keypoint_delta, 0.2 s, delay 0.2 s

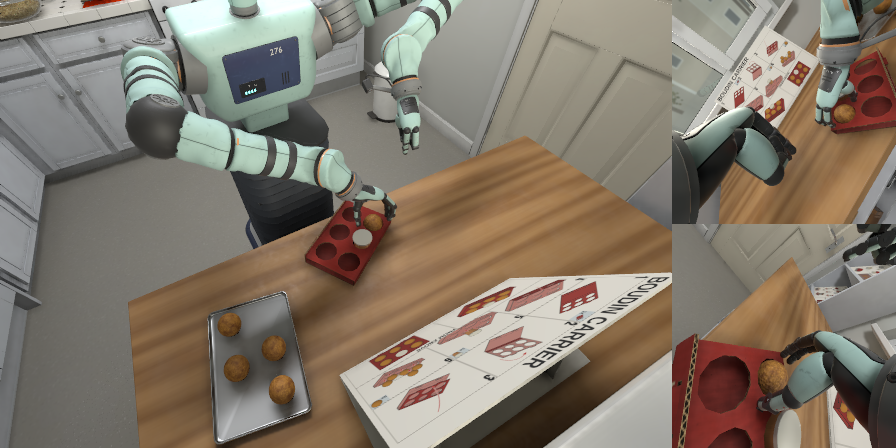R 61 588 479, 9 98 -19, 96 -4 26, 61, tips 12 2 105, 18 76 106, 3 76 106. L 139 466 580, 7 99 -11, -17 12 98, 0, tips 17 -37 68, 15 -39 104, 6 -36 62. Base. Camera 629, -4 78 62, 100 5 0

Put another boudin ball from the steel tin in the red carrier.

R499497500496501499505501501t500498500i500503500m501502500 L500500500t500500500i500499501m500500501 B500500500
